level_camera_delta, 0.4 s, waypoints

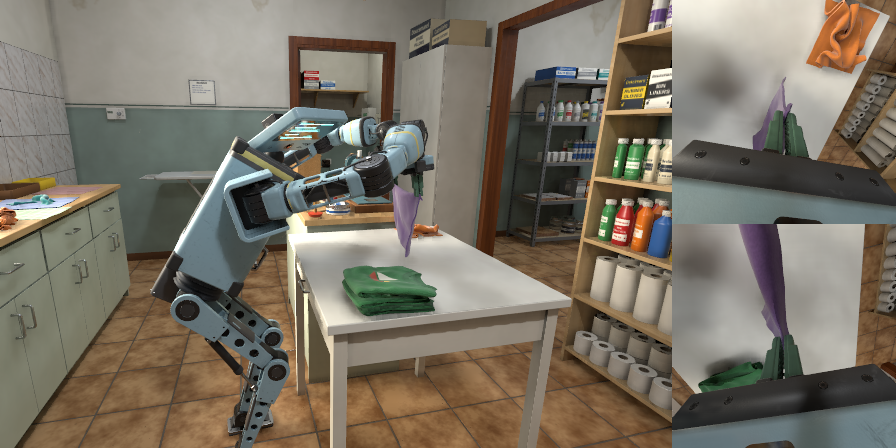R 285 215 1291, 16 99 3, 96 -16 23, 4. L 233 212 1512, 17 99 3, 96 -17 22, 5. Base. Camera 1291, 0 25 97, 100 -1 0

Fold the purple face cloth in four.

R507493502500500498496 L506493502500500499501 B500500500
